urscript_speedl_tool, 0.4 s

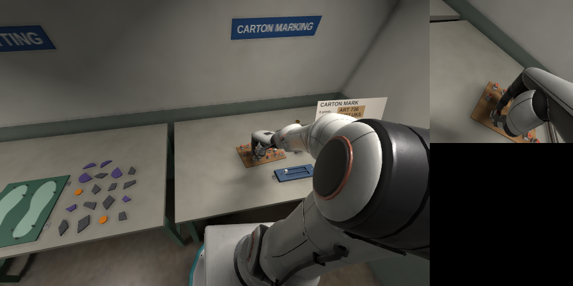R 216 633 496, -1 100 2, -24 -2 97, 0, tips 21 49 176, 23 79 178, 9 62 94, -14 58 83, -30 58 75. Base. Camera 729, 0 74 67, 100 0 0

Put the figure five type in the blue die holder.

speedl(in_tool([-0.066, -0.056, -0.017, 0.01, 0.00, 0.75]), a=5)
rq_move(255)
set_thumb([0.000, 0.000, 0.000])
set_index([0.000, 0.000, 0.000])
set_middle([0.000, 0.004, -0.005])
set_ring([0.000, 0.005, -0.006])
set_little([-0.002, 0.003, -0.005])
set_base([0.000, 0.000, 0.000])
